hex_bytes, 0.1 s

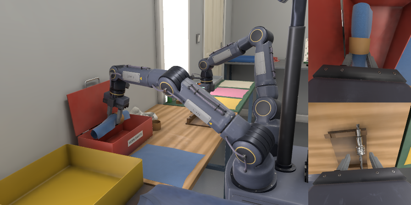R 274 468 1539, 0 100 0, 45 0 89, 59. L -201 436 1242, -20 97 11, 87 22 -45, 39. Camera 560, -1 28 96, 100 4 0

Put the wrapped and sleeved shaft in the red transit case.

8008008008008008007618028118557F97FB802BA9
